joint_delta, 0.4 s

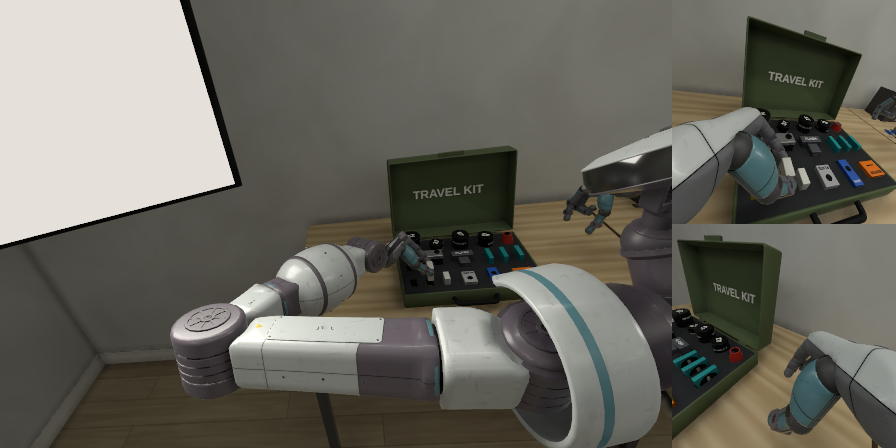R joints 76 82 -45 119 87 -48 35, 656 -330 926, -4 44 -90, 99 13 1, 40, tips 22 16 153, 21 99 155, 9 54 93. L joints 132 78 -112 128 89 -23 51, 609 178 917, -12 -69 -71, -99 17 0, 16, tips 21 -31 153, 24 -80 155, 9 -56 79. Torso joints 347. Base. Camera -223 477 1601, 86 -6 -51, -15 -98 -14

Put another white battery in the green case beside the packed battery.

R500500500500500500500499t500500500i500501500m500500499 L512495469496499522495486t502493498i501507498m500501501 B500500500
